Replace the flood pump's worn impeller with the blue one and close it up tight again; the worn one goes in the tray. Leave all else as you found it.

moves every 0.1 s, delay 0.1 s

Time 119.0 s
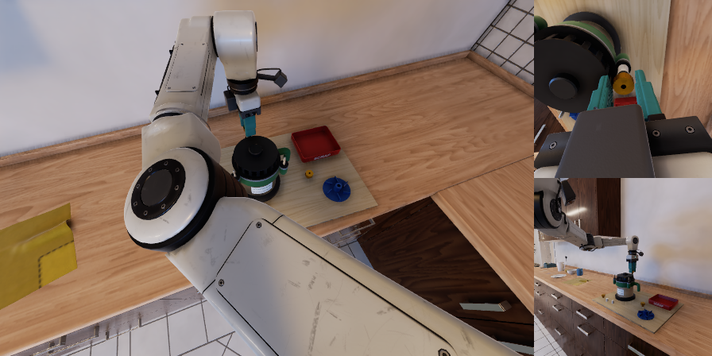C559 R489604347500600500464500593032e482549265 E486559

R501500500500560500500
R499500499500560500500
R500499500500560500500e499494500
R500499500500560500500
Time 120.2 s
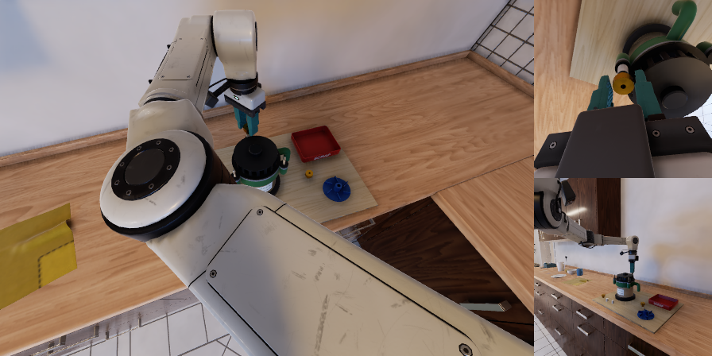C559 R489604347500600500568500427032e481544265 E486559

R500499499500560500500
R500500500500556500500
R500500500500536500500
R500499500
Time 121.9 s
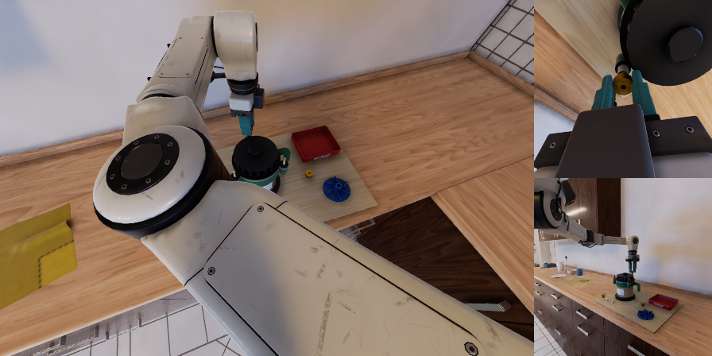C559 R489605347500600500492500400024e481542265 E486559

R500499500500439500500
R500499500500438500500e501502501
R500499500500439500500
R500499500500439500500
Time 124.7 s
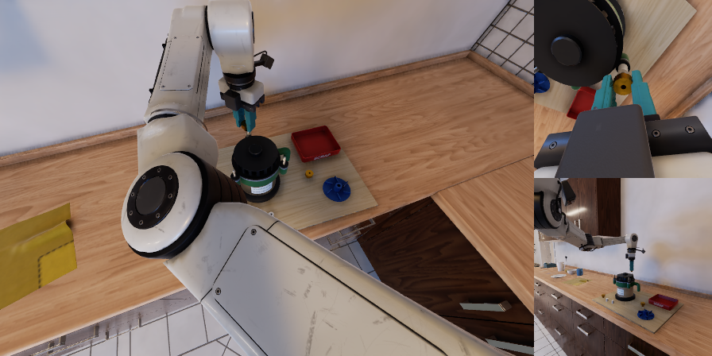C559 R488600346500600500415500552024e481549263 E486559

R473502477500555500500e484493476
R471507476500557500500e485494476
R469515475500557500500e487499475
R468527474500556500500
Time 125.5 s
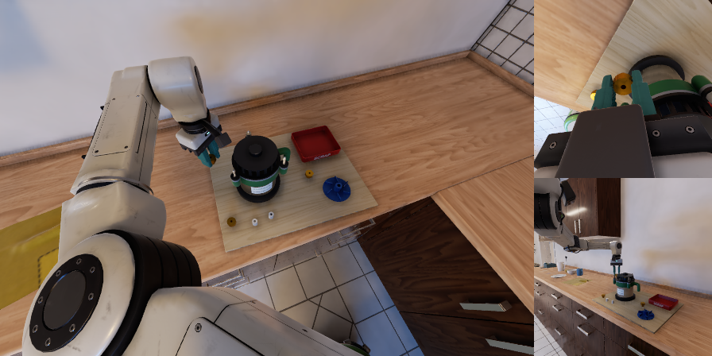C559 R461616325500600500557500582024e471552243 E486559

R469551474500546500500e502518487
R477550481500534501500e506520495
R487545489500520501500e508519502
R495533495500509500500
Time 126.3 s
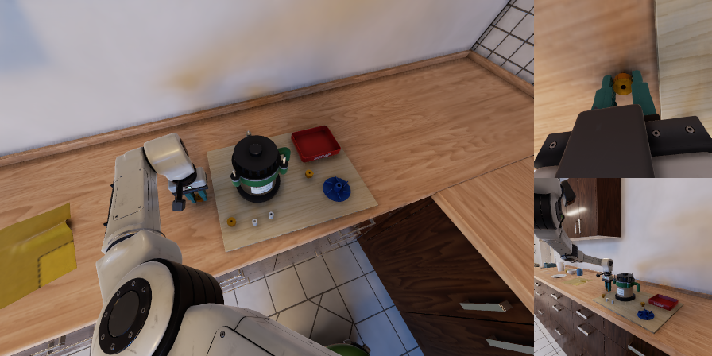C559 R447648314500600500597500525024e475564240 E486559

hold
R500501500500501500513
hold
hold
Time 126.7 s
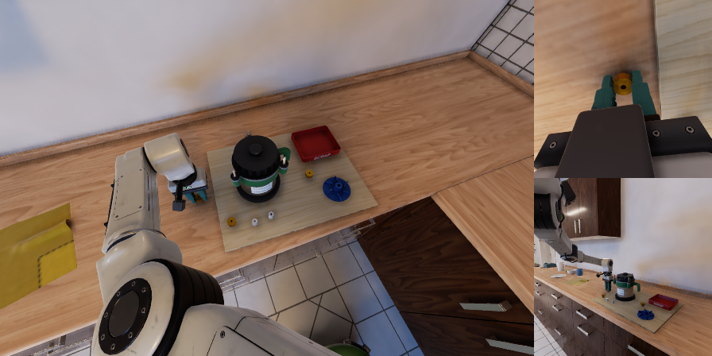C559 R447648314500600500597500524024e475564240 E486559

hold
hold
hold
hold
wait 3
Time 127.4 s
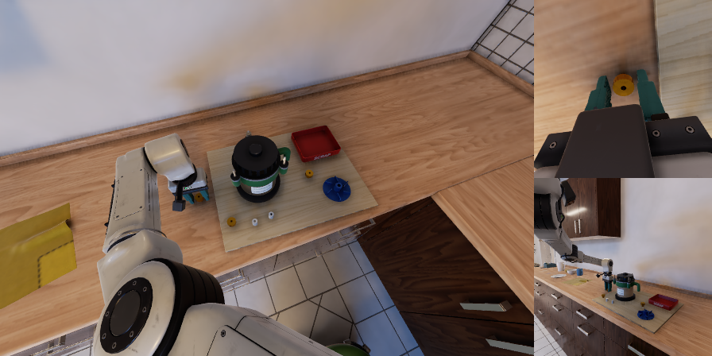C559 R447648314500600500597500524037e475564240 E486559

R500492500
R500479500
R503463502500499500500
R509450507e489476494
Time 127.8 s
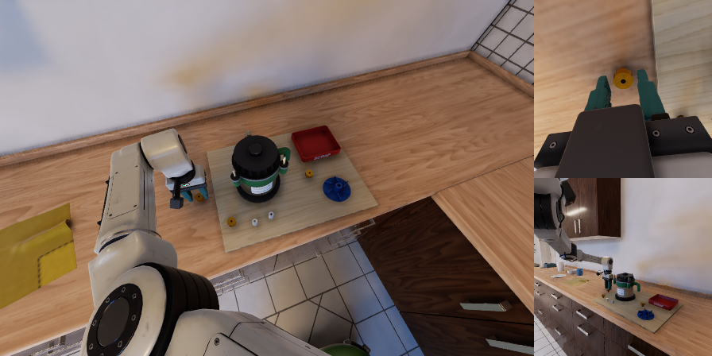C559 R447644314500600500597500524037e474563239 E486559

R516442513500499500500e490471499
R522441518e493471506
R528443522500499500500e496473513
R532447525e499473519
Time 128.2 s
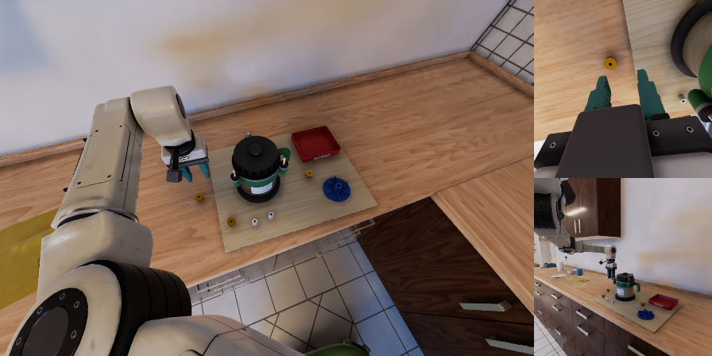C559 R455619320500600500597500526037e470552238 E486559

R537454530
R543466535500499499500
R548479539
R550490541500499500500
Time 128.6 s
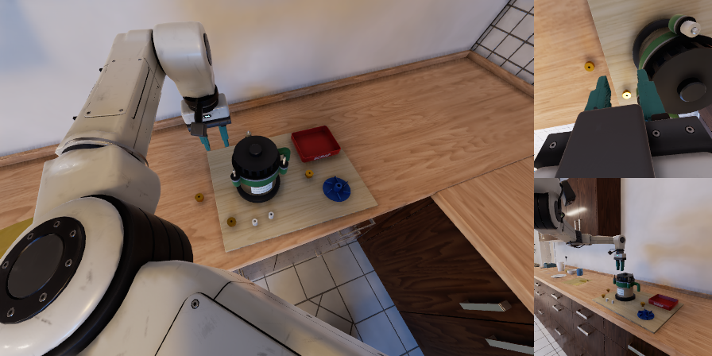C559 R471601333500600500596500527037e471543248 E486559

R544500536500499500500e521497539
R532511525500499500500
R517513514
R507508506
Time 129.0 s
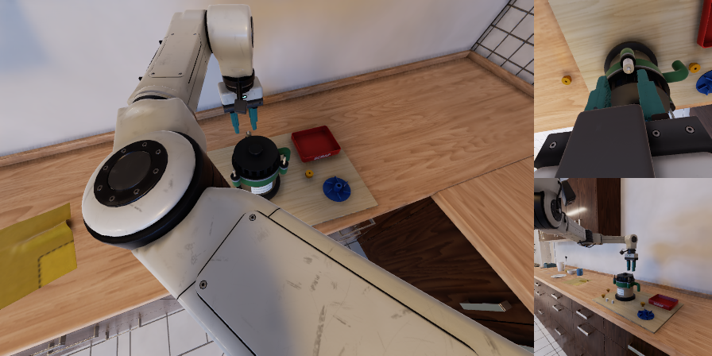C559 R488603346500600500596500528037e480542263 E486559

hold
hold
R500507500500500500496
R500515500
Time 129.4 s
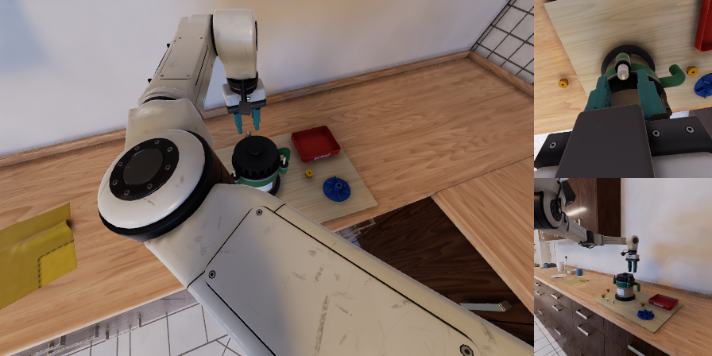C559 R489604347500600500596500528037e481543265 E486559

R500518499
R500516499
R500510500
R501504500
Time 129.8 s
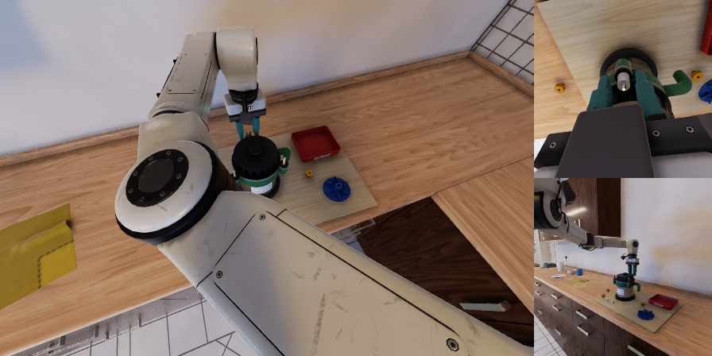C559 R489611347500600500596500528033e482547265 E486559

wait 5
R500500500500500500466
hold
hold
hold
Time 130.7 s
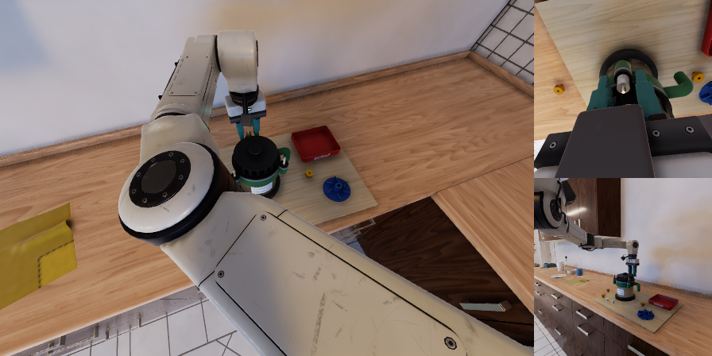C559 R489612347500600500596500528030e482548265 E486559

hold
hold
hold
hold
R500495500
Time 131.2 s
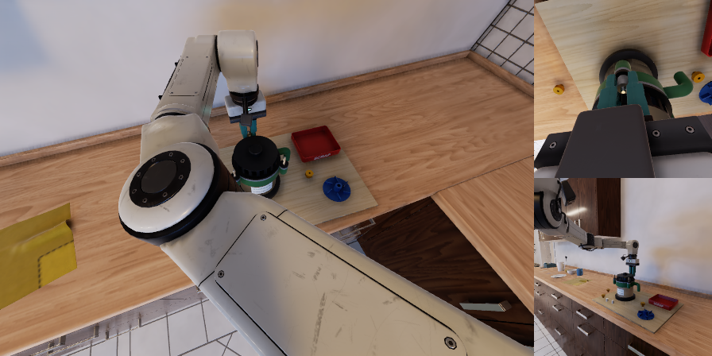C559 R489612347500600500596500528014e482548265 E486559

R500487500
R500481500
R500479500
R501477494e493485494
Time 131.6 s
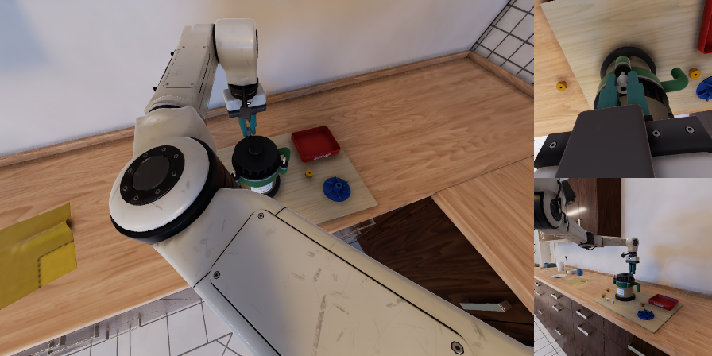C559 R489606347500600500596500528014e481546265 E486559

R502474484e488486487
R503478467e481494472
R505488448500501500500e475503455
R507500435e474508443
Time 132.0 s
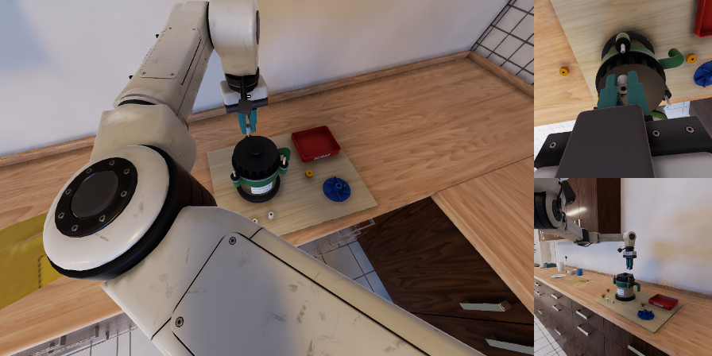C559 R490597338499600501596500528014e476541259 E486559

R508509431499501499500e478512439
R508520434e485517442
R507533440499501499500e492524446
R506544447e498528451
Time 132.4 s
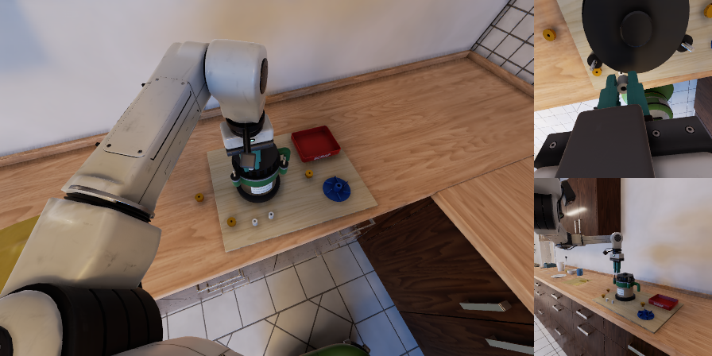C559 R492601313499600501596500527014e467546234 E486559

R505553454499501500500e503531456
R505558460e507531461
R505560464500501500500e510530464
R504557471500501500500e511527471
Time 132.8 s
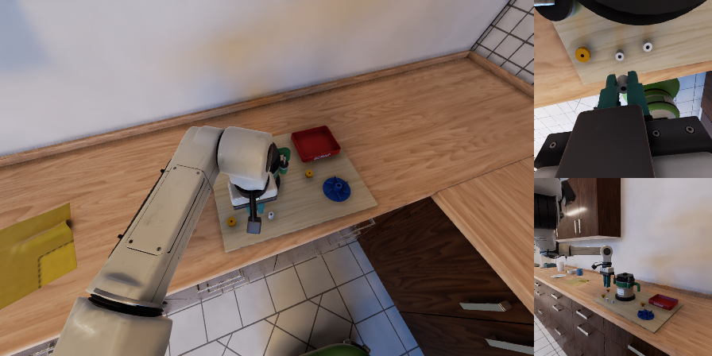C559 R494626291500600500597500526014e468558215 E486559

R503550482e511524483
R501539492e509519493
R500527497e506512498
R500514499
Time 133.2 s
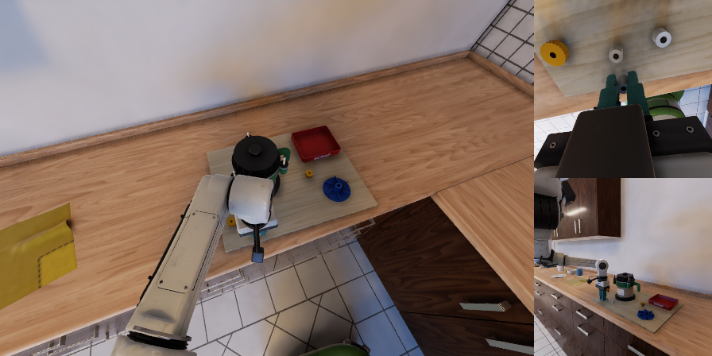C559 R495644284500600500597500525014e472569207 E486559

R500505500
hold
hold
R500500500500500500539
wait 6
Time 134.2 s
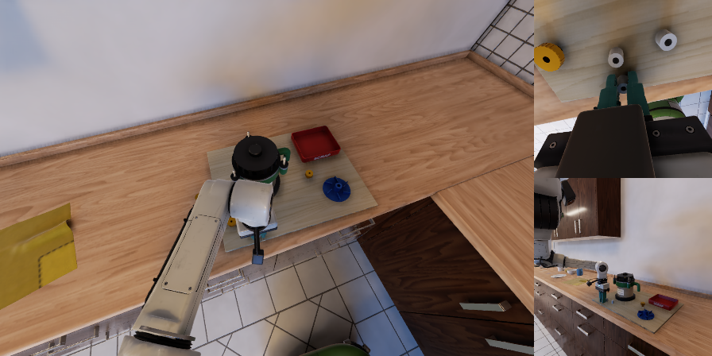C559 R495648284500600500597500525014e473570207 E486559

hold
hold
hold
hold
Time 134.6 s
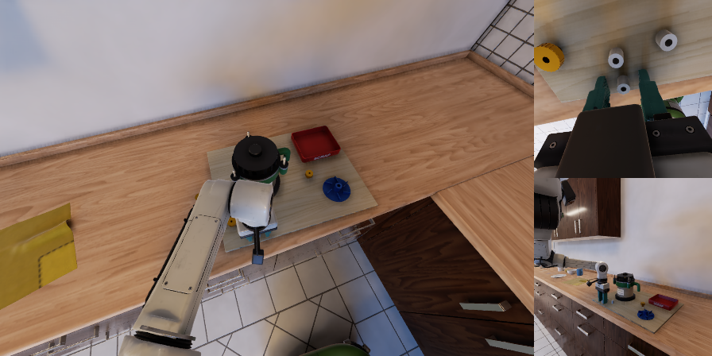C559 R495648284500600500597500525040e473570207 E486559

hold
R500492500
R500477500
R500460504
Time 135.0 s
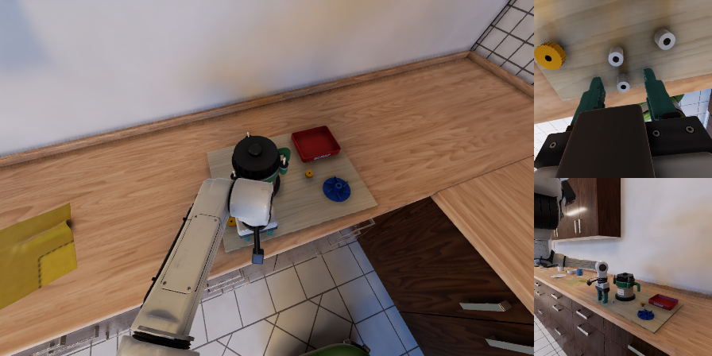C559 R495645284500600500597500525053e473570206 E486559

R500446511
R499439520500499500500e487470521
R499438527e488468530
R500442536500499500500e491469538
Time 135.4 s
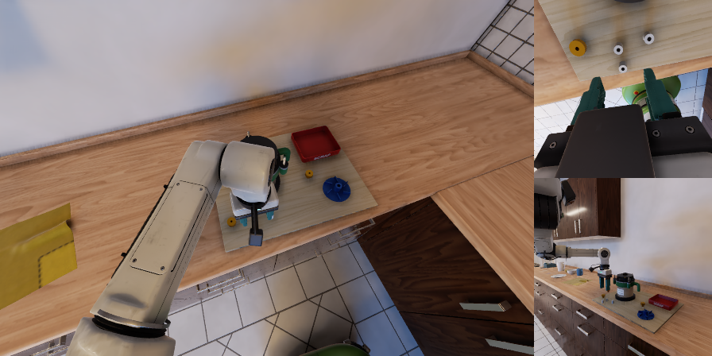C559 R495622290500600500597500526053e468560210 E486559

R500448545500499500500
R499460554500498499500
R499475561
R499487559500499500500e512486555
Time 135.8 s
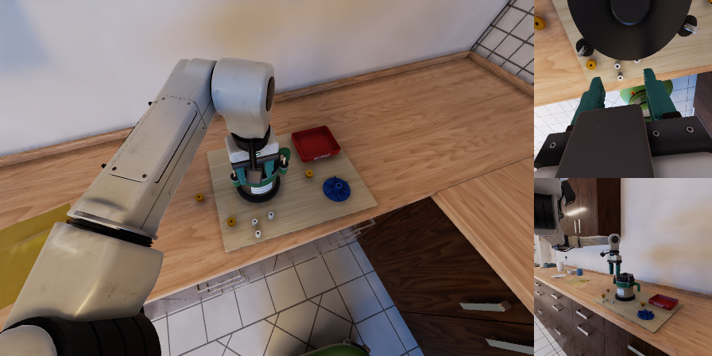C559 R495603310501600500596499528053e466549229 E486559

R499495549
R499499532
R499501514
hold
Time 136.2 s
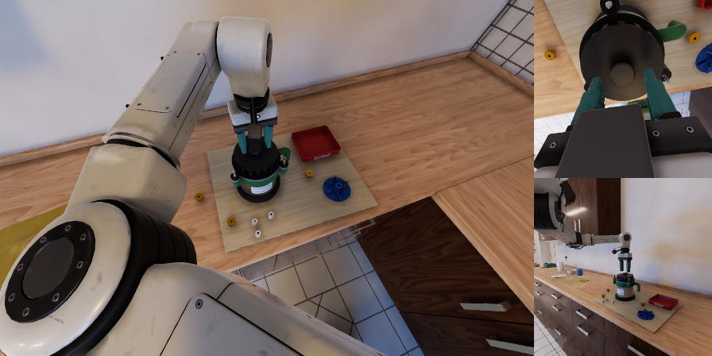C559 R495600328500600500596500528053e472545248 E486559

hold
hold
R500505499
R500510500
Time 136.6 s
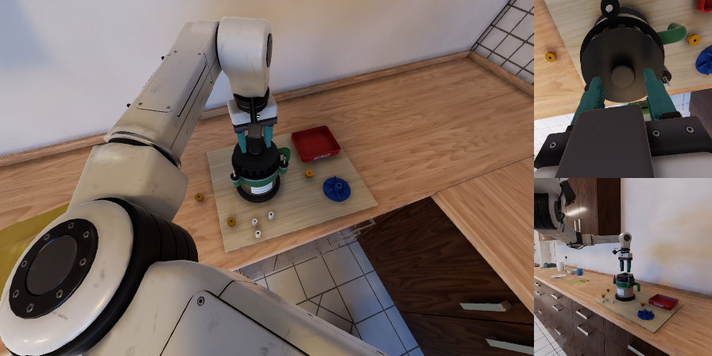C559 R494600328500600500596500528053e472545249 E486559

R500512500
R500511500
R500507500
R500502500
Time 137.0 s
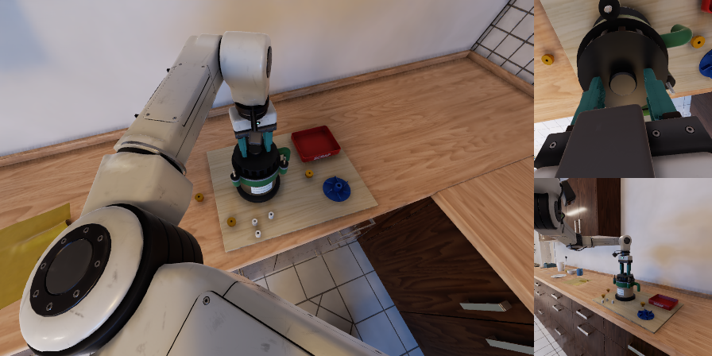C559 R494605328500600500596500528053e472547249 E486559

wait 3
R500499500500500500460
R500500500500500500460
R500500500500500500460
hold
hold
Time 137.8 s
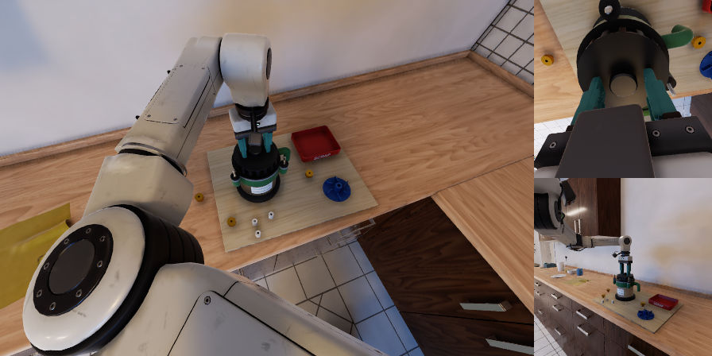C559 R494605328500600500596500528053e472548248 E486559

R501499499500500500460
R501499499500500500463
R500499500
R500498500
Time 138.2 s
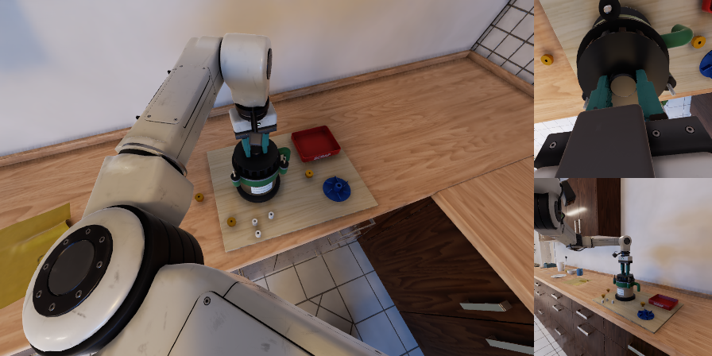C559 R494605328500600500596500528035e472548248 E486559

R500490500
R500481500
R500476500e497484501
R501474499
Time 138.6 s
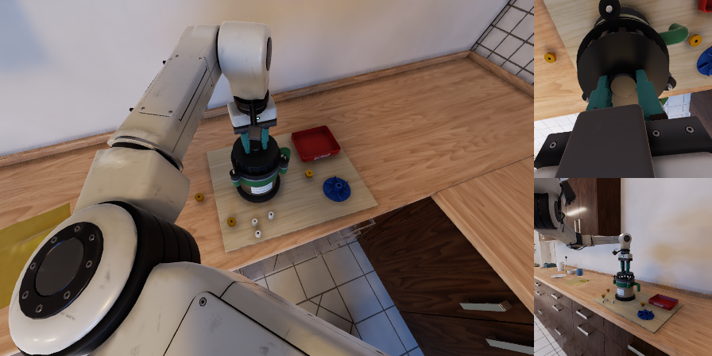C559 R494600328500600500596500528035e472546249 E486559

R507469496
R516467490
R533476480
R548489471e498499495
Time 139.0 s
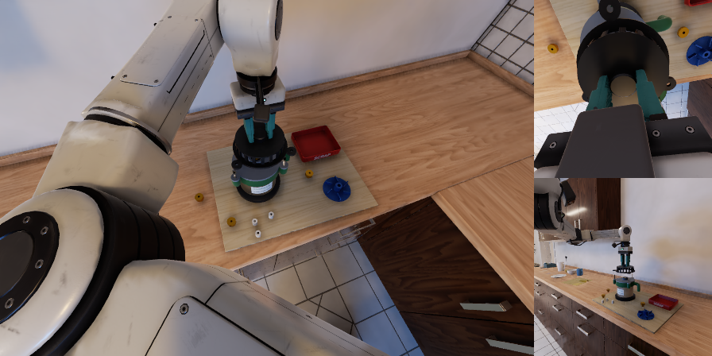C559 R499588325500600500596500528035e471539248 E486559

R557498466e500504498
R557505464e502509501
R551523469e504518503
R541541475
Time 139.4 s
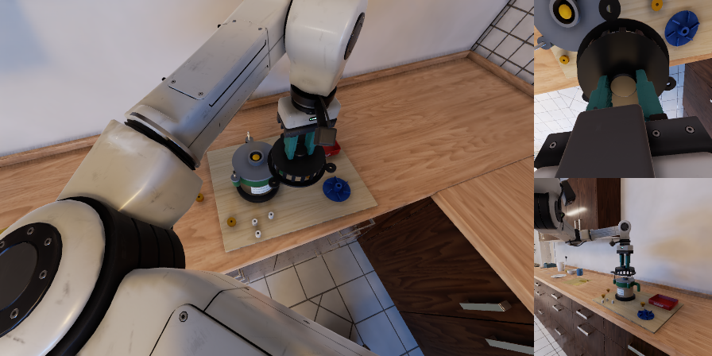C559 R519587313499600501596500528035e470541247 E486559

R525556485
R511563493
R503567498e508535491
R501566500e509531492
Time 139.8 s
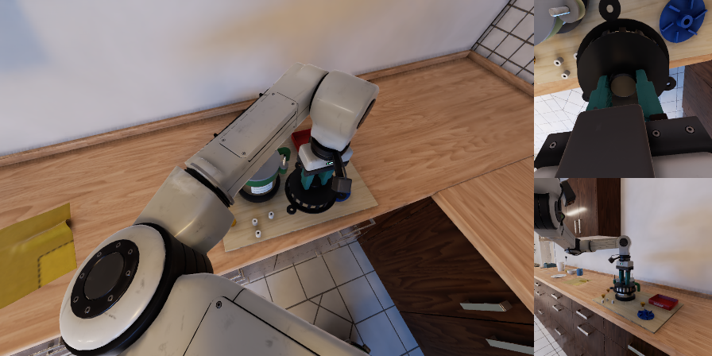C559 R531613306500600500596500528035e473555246 E486559

R500558500e509527493
R500547499e508523493
R500532499e506515496
R500519500
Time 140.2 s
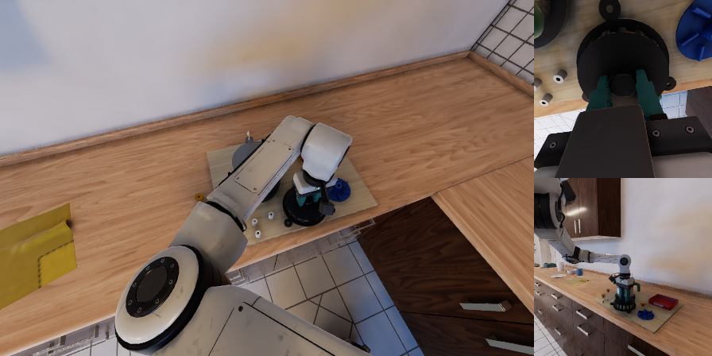C559 R531636305500600500596500528035e477567243 E486559

R499508501
R500502500
hold
hold
R501501500500500500527
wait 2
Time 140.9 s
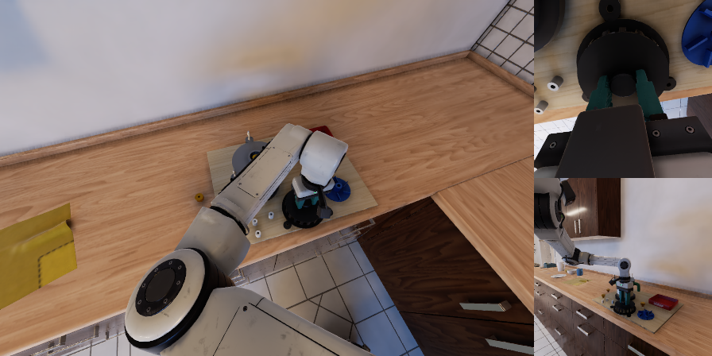C559 R531640306500600500596500528035e478569243 E486559

hold
hold
R500500500
hold
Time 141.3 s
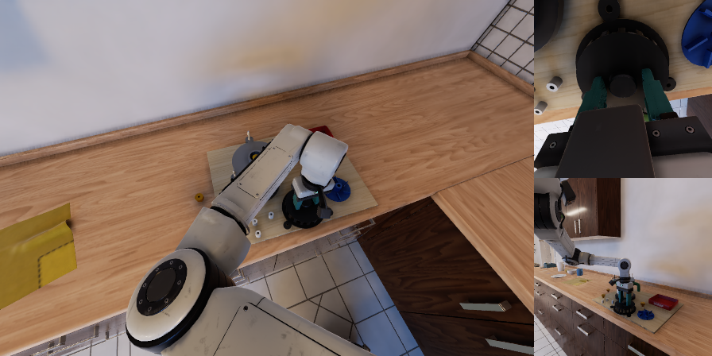C559 R531640306500600500596500528053e478569243 E486559

hold
R500491499
R500477500
R497459502
